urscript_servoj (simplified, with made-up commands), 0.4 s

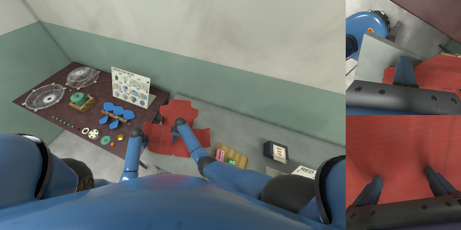R joints -27 15 66 9 -76 -61, 471 18 17, 1 17 -99, -100 7 0, 94. L joints 6 -10 99 5 -90 -99, 366 228 36, 0 -8 -100, 100 -6 1, 0. Torso joints 777. Base. Camera 95 6 911, 54 4 -84, 7 -100 0
right: servoj([-0.4654, 0.2607, 1.1534, 0.1492, -1.3328, -1.0680])
right: rq_move(0)
left: servoj([0.1047, -0.1779, 1.7343, 0.0827, -1.5646, -1.7325])
left: rq_move(255)
set_torso([0.777])
set_base([0.000, 0.000, 0.0000])

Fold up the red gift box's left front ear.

right: servoj([-0.4634, 0.2663, 1.1081, 0.1575, -1.2902, -1.0761])
left: servoj([0.1104, -0.1776, 1.7968, 0.1965, -1.6542, -1.7281])
set_torso([0.776])
set_base([0.000, 0.000, -0.0003])
